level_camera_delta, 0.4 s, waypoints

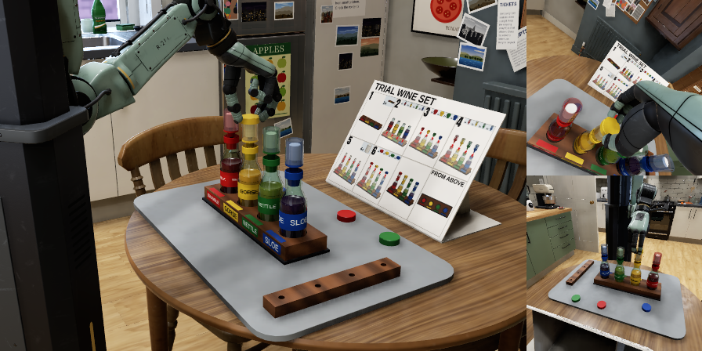R -27 321 1242, 0 100 0, 90 0 44, 33, tips 19 28 149, 31 81 150, 7 80 150, -13 52 68. Base. Camera 576, 0 35 94, 100 0 0

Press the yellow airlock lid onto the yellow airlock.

R500500500500500500502t500499500i500501500m500501500r500500500 B500500500
